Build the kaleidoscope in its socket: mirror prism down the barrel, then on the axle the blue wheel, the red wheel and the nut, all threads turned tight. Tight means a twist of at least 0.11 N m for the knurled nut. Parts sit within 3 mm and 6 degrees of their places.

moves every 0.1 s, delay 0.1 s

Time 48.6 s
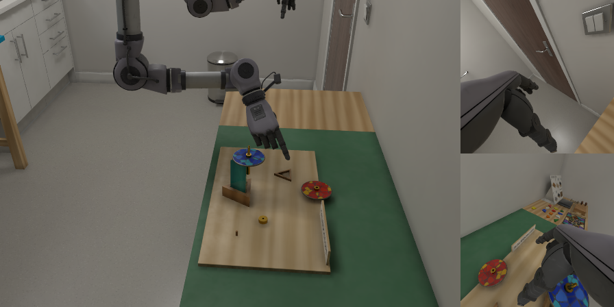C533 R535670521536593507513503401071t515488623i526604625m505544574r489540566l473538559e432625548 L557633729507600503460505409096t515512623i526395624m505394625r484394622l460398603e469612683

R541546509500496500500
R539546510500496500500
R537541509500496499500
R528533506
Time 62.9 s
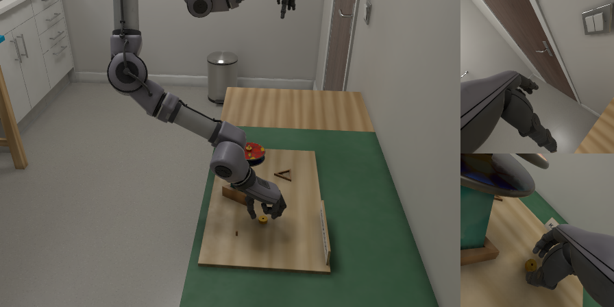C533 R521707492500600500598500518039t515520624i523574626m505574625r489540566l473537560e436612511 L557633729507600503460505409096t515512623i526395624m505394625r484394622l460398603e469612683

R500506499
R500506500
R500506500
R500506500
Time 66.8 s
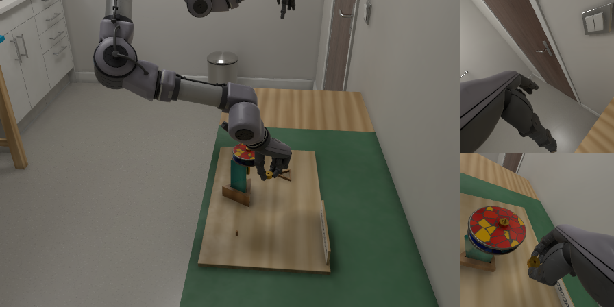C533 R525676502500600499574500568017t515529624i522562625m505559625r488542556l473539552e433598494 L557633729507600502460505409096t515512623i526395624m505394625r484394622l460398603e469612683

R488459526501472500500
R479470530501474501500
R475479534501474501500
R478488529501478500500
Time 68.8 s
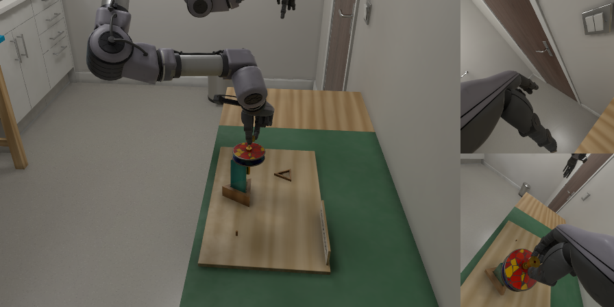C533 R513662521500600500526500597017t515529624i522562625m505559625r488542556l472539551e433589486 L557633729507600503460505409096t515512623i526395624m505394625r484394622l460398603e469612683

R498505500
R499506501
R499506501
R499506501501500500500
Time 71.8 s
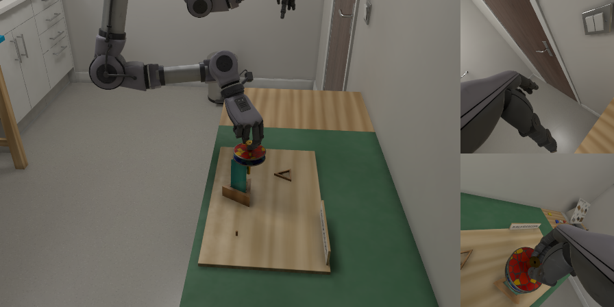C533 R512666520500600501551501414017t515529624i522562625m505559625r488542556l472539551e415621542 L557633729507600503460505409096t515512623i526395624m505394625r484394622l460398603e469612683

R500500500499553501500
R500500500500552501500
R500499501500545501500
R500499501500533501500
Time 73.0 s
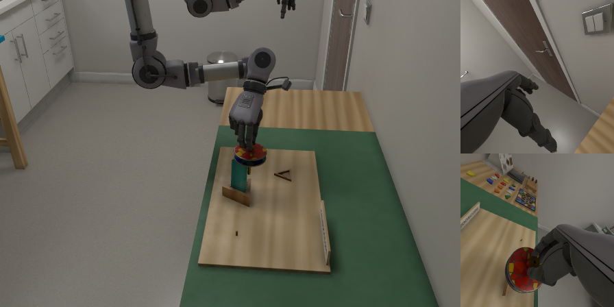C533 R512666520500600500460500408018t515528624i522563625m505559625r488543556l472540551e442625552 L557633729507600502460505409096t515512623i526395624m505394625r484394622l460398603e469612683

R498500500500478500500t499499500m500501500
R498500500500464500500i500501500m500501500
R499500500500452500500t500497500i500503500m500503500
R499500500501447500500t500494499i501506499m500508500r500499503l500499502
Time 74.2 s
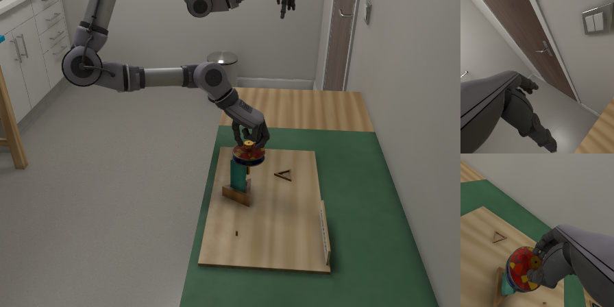C533 R511666521499600499600501497031t515524624i523570625m505570625r489540565l473538559e407609515 L557633729507600502460505409096t515512623i526395624m505394625r484394622l460398603e469612683

R500499499502447500500
R500499499501450500500
R501500500501452500500
R500500499501451501500
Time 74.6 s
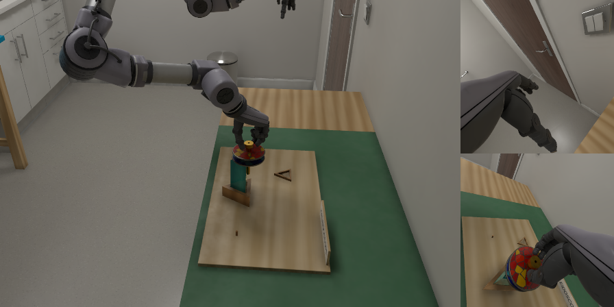C533 R511666521500600499576501564031t515524624i523570625m505570625r489540566l473537560e417592491 L557633729507600503460505409096t515512623i526395624m505394625r484394622l460398603e469612683

R500499500501448501500
R500498500501446501500
R500499501502445501500
R501499501501444501500
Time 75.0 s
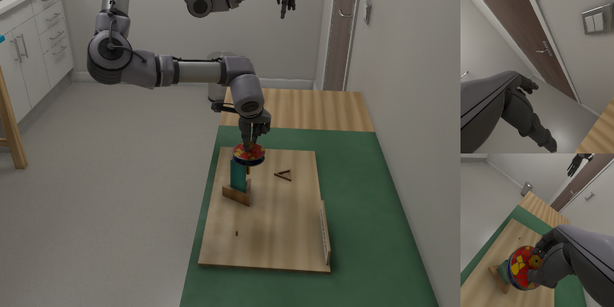C533 R511666520501600499515501599031t515524624i523570625m505570625r489540566l473537560e432594489 L557633729507600503460505409096t515512623i526395624m505394625r484394622l460398603e469612683

R501499501501445501500
R500499501500454502500
R500499500499466502500
R500499500499480502500
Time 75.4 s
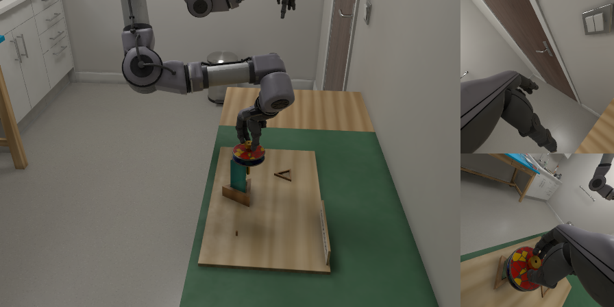C533 R511666521501600501447500585031t515524624i523570625m505570625r489540566l473537560e447607504 L557633729507600503460505409096t515512623i526395624m505394625r484394622l460398603e469612683

hold
hold
hold
Rm500499500
Rt500504500i500497500m500496500
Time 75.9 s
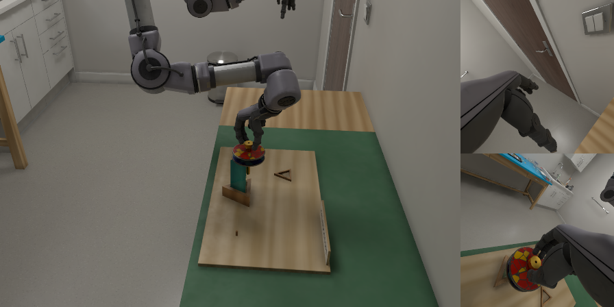C533 R511666521500600500438500578031t515524624i523570625m505570625r489540566l473537560e451610509 L557633729507600503460505409096t515512623i526395624m505394625r484394622l460398603e469612683

Rm500496500
Rm500496500
Rt500503500i500497500m500496500
Rt500503500
Ri500497500
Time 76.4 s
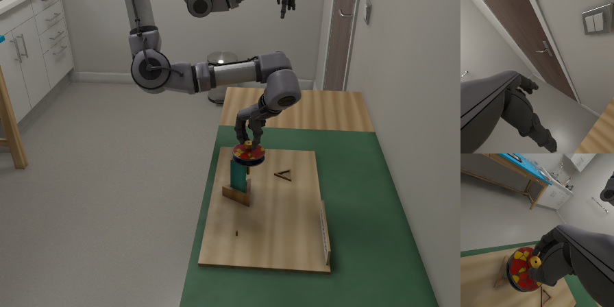C533 R511666521499600500438500578022t515528624i522566625m505564625r489540566l473537560e451610510 L557633729507600503460505409096t515512623i526395624m505394625r484394622l460398603e469612683

Rt500498500i500497500m500501500
Rt501512497i500496499m500494498r500500499l500500499
Rt503524492i499491497m500488495r500500497l500500497
R500500499500502500500
R500500500500511500500t502518494m500490496r500500497l500500497
R499500500500524500500t501516495i499493498m500491497r500500497l500500498
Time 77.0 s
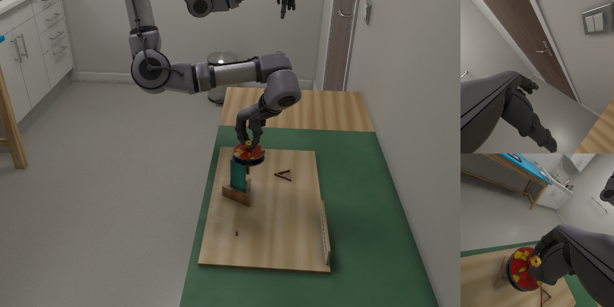C533 R511666521499600500439500579017t515531624i522564625m505563625r489540564l473537557e451610509 L557633729507600503460505409096t515512623i526395624m505394625r484394622l460398603e469612683

R499500500500538499500t501514496m500492497r500500497l500500498
R500500499500549499500i500494499r500500497l500500498
R500500500500554500500t502515496r500501497l500501498
R500500500500557500500t503516495i499493498r500501497l500501498
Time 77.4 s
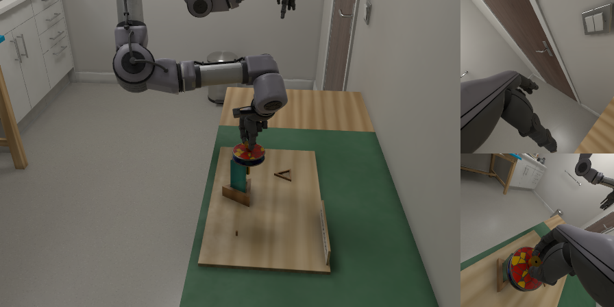C533 R511666520500600499482501598017t514531624i522564625m505563625r489540560l473537554e441602497 L557633729507600502460505409096t515512623i526395624m505394625r484394622l460398603e469612683

R499501500501556499500
R499501500501552499500t502513496i500494498r500501498l500501498
R500500500500550499500t502512497i500495499m500493498
R500500501500548499500r500502499l500501499
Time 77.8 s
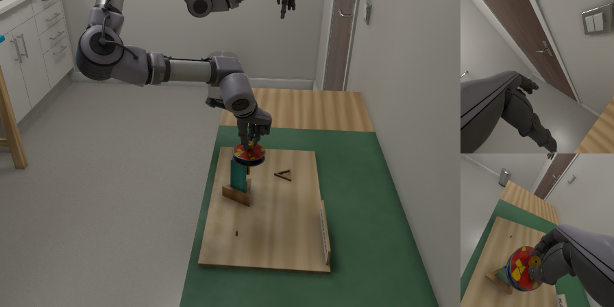C533 R511666520499600500556501583017t515531624i522564625m505563625r488541557l473539552e426589487 L557633729507600502460505409096t515512623i526395624m505394625r484394622l460398603e469612683

R500500501500549499500l500501499
R500501501499551499500t501511497
R500501501499555499500t501509498i500496499m500494498
R500500500499556499500t501508498m500495498
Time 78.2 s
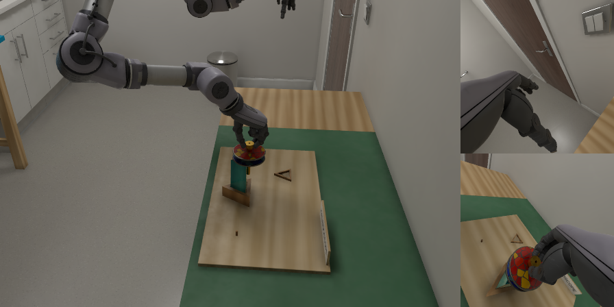C533 R511666520499600501596501528018t515531624i522565625m505563625r488543556l472540551e411598498 L557633729507600502460505409096t515512623i526395624m505394625r484394622l460398603e469612683

R501500499499556500500t501507498i500497499m500496498
R501501500499556500500
R501501501499557500500t501507498i500498499
R500500500498555501500t502509497i500497499m500495498
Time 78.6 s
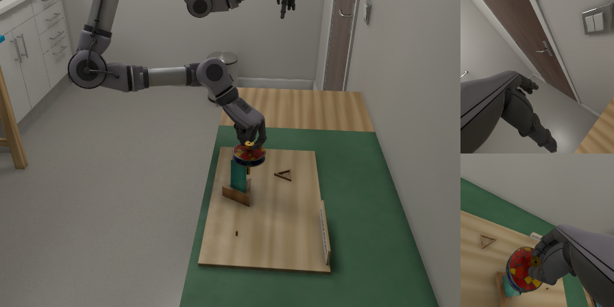C533 R512666520500600502587501451018t514530624i522565625m505563625r488543556l472540550e408615528 L557633729507600503460505409096t515512623i526395624m505394625r484394622l460398603e469612683

R500500500499555501500t502512497i500495499m500494498
R500500500499557501500t502515496i500494499m500493498
R500500500499556501500t502516495i499493498m500492497
R500500500499555501500
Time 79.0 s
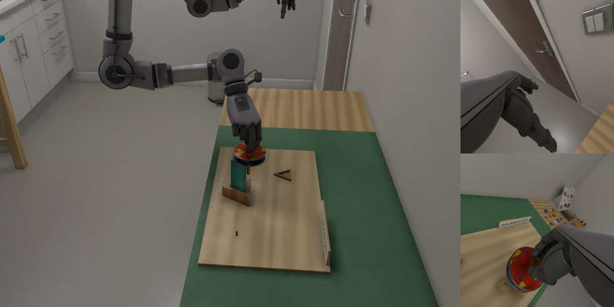C533 R512666520501600501528501404018t515531624i522564625m505562625r488543556l472540550e423624548 L557633729507600503460505409096t515512623i526395624m505394625r484394622l460398603e469612683

R500500500499546501500t502514496i500494498m500493497
R500500500499534502500t502513496
R499500500500520502500i500495499
R500500500500508501500
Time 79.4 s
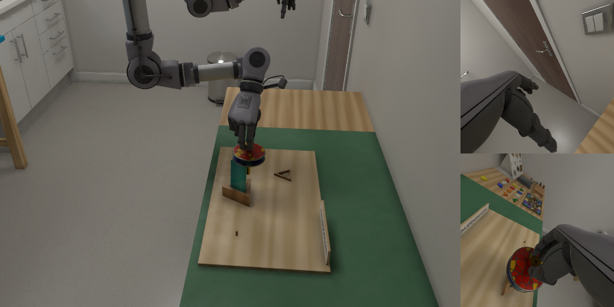C533 R512666520500600500464500407017t515531624i522564625m505562625r488543556l472540550e439625552 L557633729507600503460505409096t515512623i526395624m505394625r484394622l460398603e469612683

R499500500
hold
Rt501509498i500496499m500495499
R500500500500498500500t500503499i500499499m500498499
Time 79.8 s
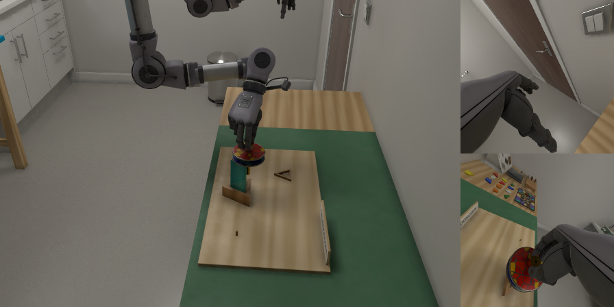C533 R511666520500600500458500409018t515531624i522565625m505562625r488543556l472540550e441625551 L557633729507600503460505409096t515512623i526395624m505394625r484394622l460398603e469612683

R500500500500495500500t500499500i500501500m500500499
R500500500500487500500m500501500
R500500500500478500500i500501500m500501500
R500500500500465500500t500499500i500501500m500501500
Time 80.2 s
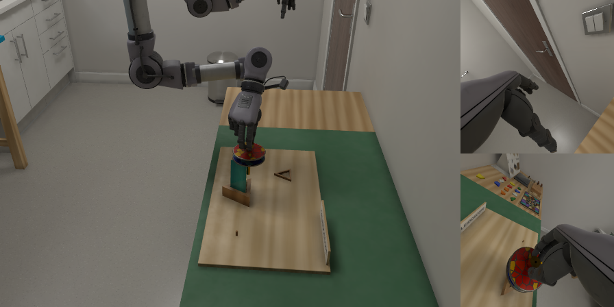C533 R512666520500600500470500405021t515528624i522566625m505564625r488543556l472540550e439625552 L557633729507600502460505409096t515512623i526395624m505394625r484394622l460398603e469612683

R500501500500452500500t500498500i500503500m500503500
R499500500500446500500t500496500i500503501m500504500
R499500499500445499500i500502500m500503500
R500499499501444499500m500503500r500499502l500499502
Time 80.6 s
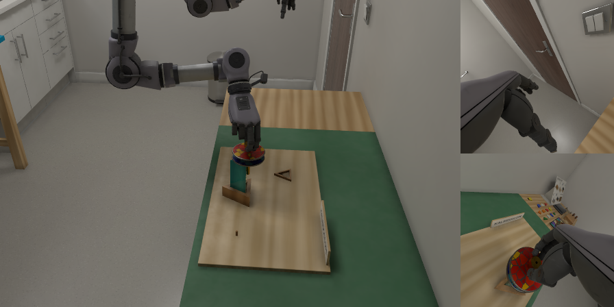C533 R512666521499600500536500407027t515525624i522569625m505567625r488543556l472540550e424624549 L557633729507600502460505409096t515512623i526395624m505394625r484394622l460398603e469612683

R500500500501445499500i500501500r500498506l501498505
R500499500501444499500r500497507l501498506
R500500500501445499500r500498506l500499505
R500499500501444499500r500499504l500500504
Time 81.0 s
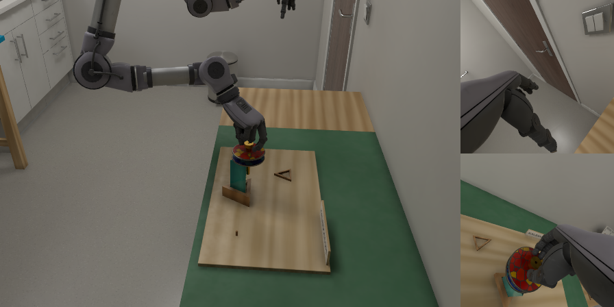C533 R512666521499600500591501459030t515524624i522570625m505570625r489540562l473538556e409616530 L557633729507600502460505409096t515512623i526395624m505394625r484394622l460398603e469612683

R500499500501445500500r500500503
R500499500501446500500
R500500500501447500500
R500500500502450500500
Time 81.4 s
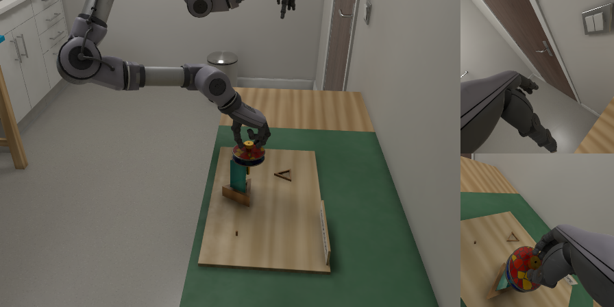C533 R511667521500600499594501534030t515524624i523570625m505570625r489540566l473538559e410600501 L557633729507600502460505409096t515512623i526395624m505394625r484394622l460398603e469612683

R500499499502452500500
R500499499501450501500
R500499500501449501500
R501498501501446501500
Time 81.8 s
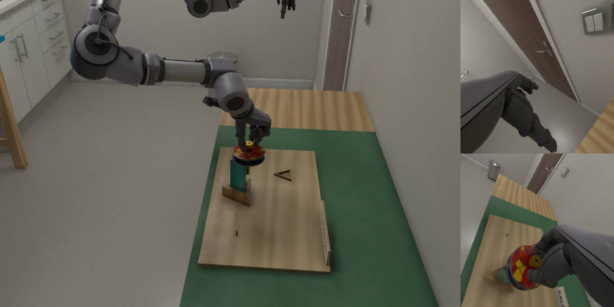C533 R511667520500600499550501586030t515524624i523570625m505570625r489540566l473538559e424590487 L557633729507600503460505409096t515512623i526395624m505394625r484394622l460398603e469612683

R501498500501444501500
R500499501501445501500
R500499501501446501500
R500499501500454501500
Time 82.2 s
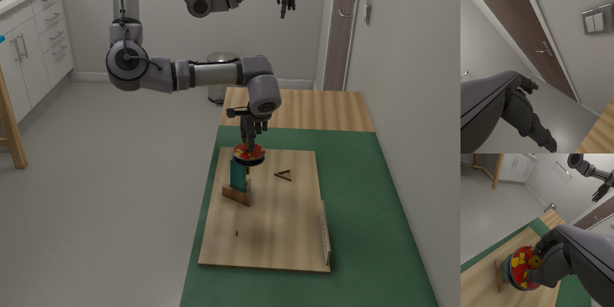C533 R511667520501600500475500597030t515524624i523570625m505570625r489540566l473538559e440601496 L557633729507600503460505409096t515512623i526395624m505394625r484394622l460398603e469612683

R500499501500465502500
R500499500500481502500
hold
R500499499499499501500
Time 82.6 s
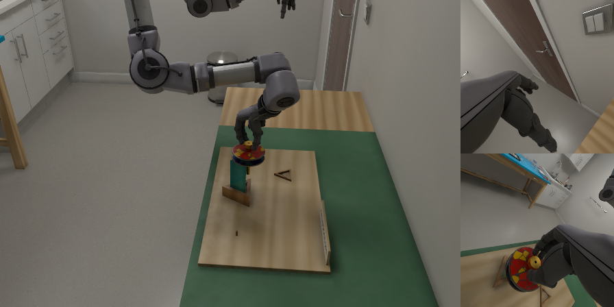C533 R511666521500600501439499579030t515524624i523570625m505570625r489540566l473538559e450609509 L557633729507600503460505409096t515512623i526395624m505394625r484394622l460398603e469612683

hold
hold
Rt500501500i500498500m500498500
Rt500504500i500495500m500495500
Rm500495500
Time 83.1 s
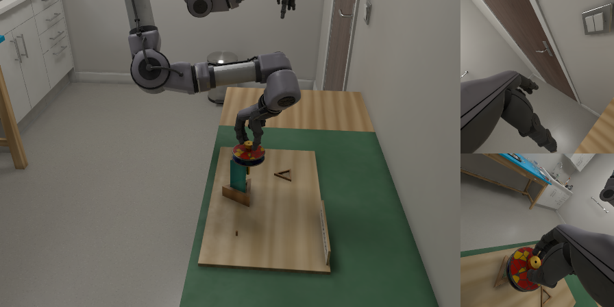C533 R511666520500600500438500579030t515524624i522569625m505569625r489540566l473538559e451610509 L557633729507600502460505409096t515512623i526395624m505394625r484394622l460398603e469612683

Rt500504500i500495500m500495500
Rt500499500i500499500m500499500
Rt501511497i500494498m500495498r500500499l500500499
Rt502521494i499490497m500491496r500500497l500500497
Rt501515496i499493498m500493497
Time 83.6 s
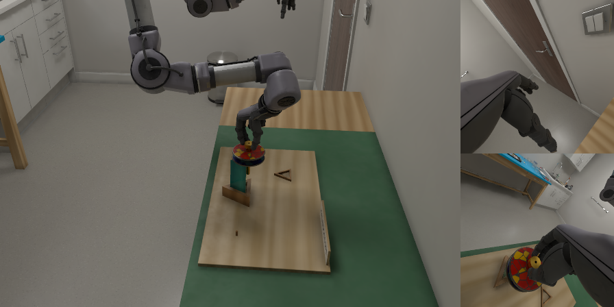C533 R511666521499600500438499579020t515528624i522564625m505563625r489540566l473538559e451610509 L557633729507600503460505409096t515512623i526395624m505394625r484394622l460398603e469612683

R500500500500501500500t501515495i499492497m500493497r500500497l500500498
R500500500500511500500t501514496i499493498r500500497l500500498
R500500500500524500500t501513496m500494497l500500498
R499500499500539500500r500500497l500500498
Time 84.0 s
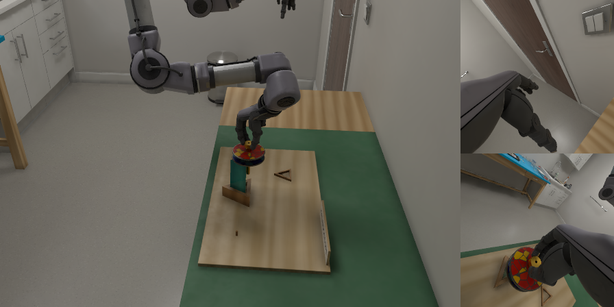C533 R511666521500600500443499582018t515530624i522563625m505563625r489540562l473538556e450609508 L557633729507600503460505409096t515512623i526395624m505394625r484394622l460398603e469612683

R500501500500549499500t502515496m500493497l500501498
R500500500500554499500t502517495i499491498m500491497r500501497l500501498
R500500500500555500500
R500500500501554500500t503516495r500501498l500501498
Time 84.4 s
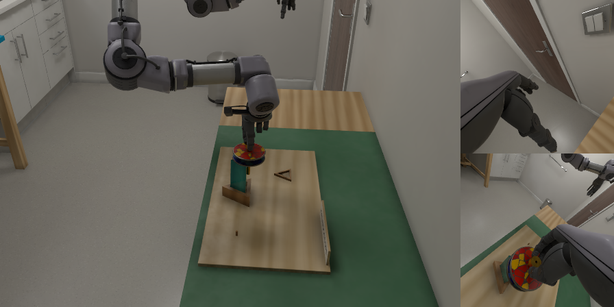C533 R511666520500600499503501600018t514530624i522563625m505563625r489540558l473539553e437598493 L557633729507600502460505409096t515512623i526395624m505394625r484394622l460398603e469612683

R500501500500553499500t503514496i499493497m500492497r500501499
R499501500500551499500t502512497i500494498m500494498r500501499l500501499
R499500501500549499500t502511497r500502499
R500500501500549499500
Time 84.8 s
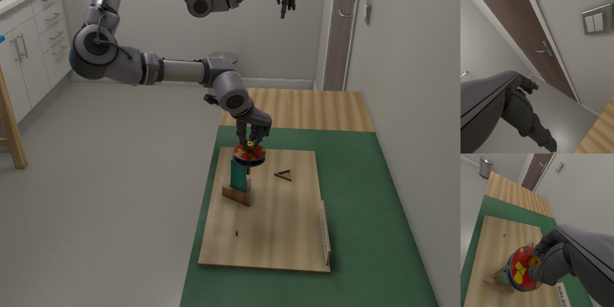C533 R511666520498600500570501571018t515530624i522563625m505563625r488542556l472540551e422590488 L557633729507600502460505409096t515512623i526395624m505394625r484394622l460398603e469612683

R501500501499551499500
R500500501499555499500
R500500500499556499500
R501500499499556499500
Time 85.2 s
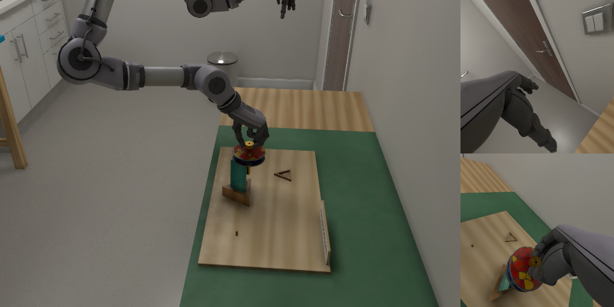C533 R511666521499600501600501508018t515530624i522563625m505563625r488543556l472540551e409603505 L557633729507600502460505409096t515512623i526395624m505394625r484394622l460398603e469612683

R501500499499557500500
R501500500498557500500
R500500500498557501500
R500500501499557501500
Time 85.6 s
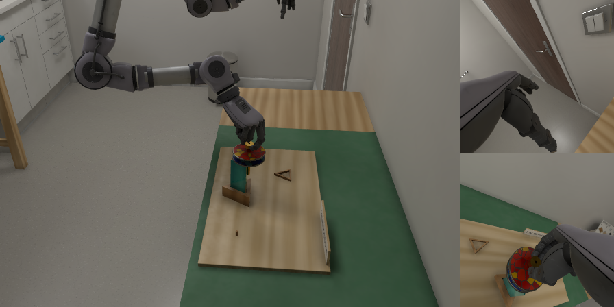C533 R512666520500600501577501436018t515530624i522563625m505563625r488543556l472540551e411618534 L557633729507600503460505409096t515512623i526395624m505394625r484394622l460398603e469612683

R500500500499556501500
R500500500499556501500t501511497i500495498m500495498
R500500500499554501500
R500499500499545501500i500495499
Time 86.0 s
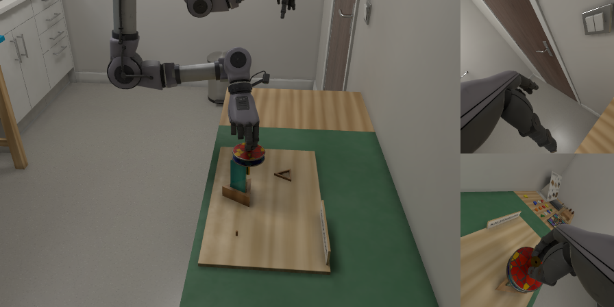C533 R512666520500600501508501400018t515529624i522563625m505563625r488543556l472540551e428624550 L557633729507600503460505409096t515512623i526395624m505394625r484394622l460398603e469612683

R500499500499534501500t502513497i500494499m500494498
R500499499499520501500t502514496
Rt502513496
Rt502512497
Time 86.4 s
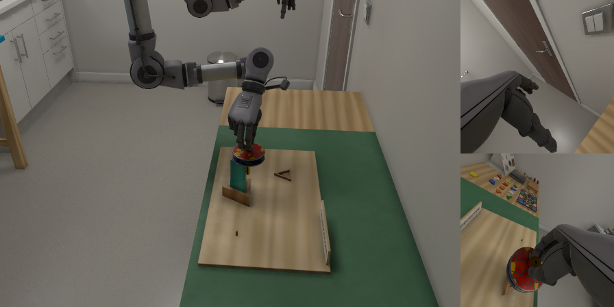C533 R512666520500600500459500409018t515530624i522563625m505563625r488543556l472540551e441625552 L557633729507600503460505409096t515512623i526395624m505394625r484394622l460398603e469612683

Rt502510497i500495498m500495498
R500500500t501507498i500496499m500496499
R500500500500498500500t500503500i500499500m500499500
R500500500500495500500t500501500i500501500m500501500
R500500500500488500500t500500499
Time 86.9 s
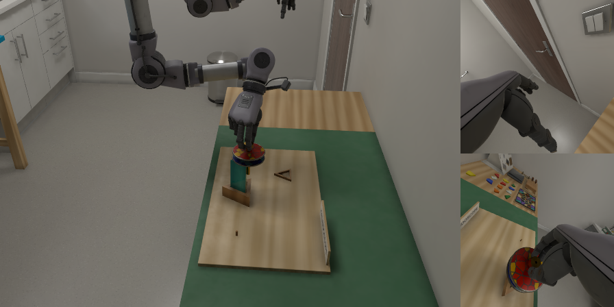C533 R512666520500600500460500409019t514529624i522563625m505563625r488543556l472540551e441625552 L557633729507600503460505409096t515512623i526395624m505394625r484394622l460398603e469612683

R500500500500479500500t500500499i500501500m500501500
R499500500501465500500t500499500i500501500m500501500
R499500500501452500500t500497500i500503500m500503500
R499500500500446499500t500495500i500505500m500505500r500499503l500499502
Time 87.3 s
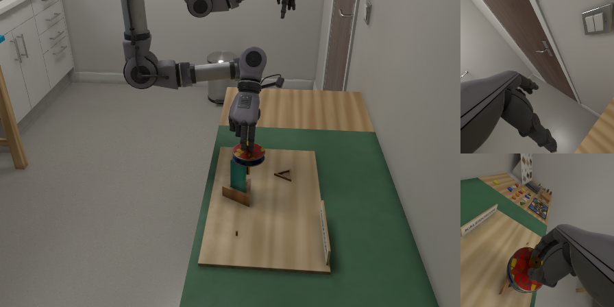C533 R512666520499600501488500401022t514527624i522565625m505565625r488543556l472540551e434625552 L557633729507600502460505409096t515512623i526395624m505394625r484394622l460398603e469612683

R500500500500445499500t501497500r500497506l501498505
R500500500500444499500r500497507l501498506
R500500500500445499500r500499506l500499505
R500500500501444499500r500500504l500500503
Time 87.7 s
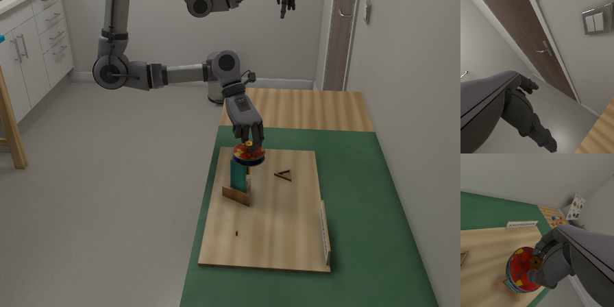C533 R512666520499600500561501421031t515523624i522569625m505569625r489540561l473538556e415621542 L557633729507600502460505409096t515512623i526395624m505394625r484394622l460398603e469612683

R500499500501444499500l500500502
R500499500501444499500
R500499500501445500500r500500501
R500500500501446500500
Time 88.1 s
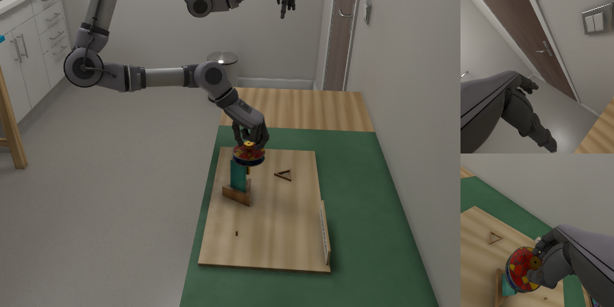C533 R511667520500600499599500488031t515523624i522570625m505570625r489540565l473538559e407609515 L557633729507600502460505409096t515512623i526395624m505394625r484394622l460398603e469612683

R500499499501447500500
R500499500502450500500
R500499500502452501500
R500500499501451501500
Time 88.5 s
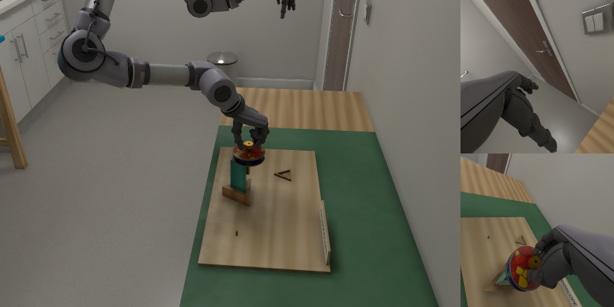C533 R511667521500600499582501557031t515523624i522570625m505570625r489540566l473538559e417592491 L557633729507600502460505409096t515512623i526395624m505394625r484394622l460398603e469612683

R500499500501449500500
R501498501501446500500
R501498501501445501500
R500499501501444502500
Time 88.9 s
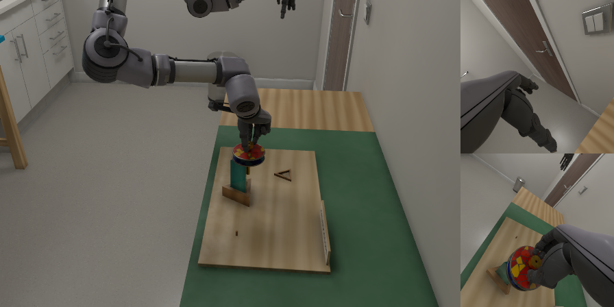C533 R511667520501600499524501597031t515524624i522570625m505570625r489540566l473538559e432594489 L557633729507600503460505409096t515512623i526395624m505394625r484394622l460398603e469612683

R500499501501445502500
R500499501500455501500
R500499501500466501500
R500499500500481502500
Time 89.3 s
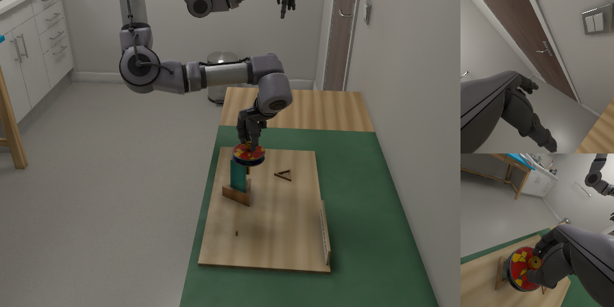C533 R511666521501600501452500588031t515524624i522570625m505570625r489540566l473538559e447607504 L557633729507600503460505409096t515512623i526395624m505394625r484394622l460398603e469612683

hold
hold
R499500500499500500500
hold
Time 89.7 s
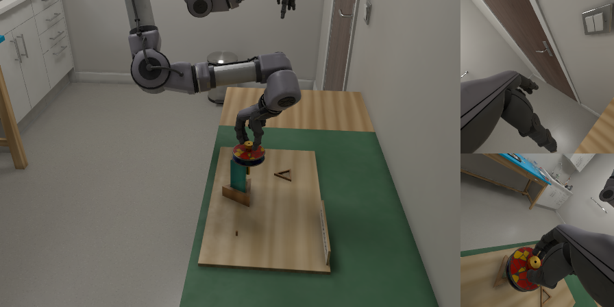C533 R511666520500600501438499579031t515524624i522570625m505570625r489540566l473538559e451610509 L557633729507600503460505409096t515512623i526395624m505394625r484394622l460398603e469612683

hold
Ri500498500m500498500
Rt500504501i500495500m500495500
Ri500495500m500495500
Rt500504500i500496500m500495500
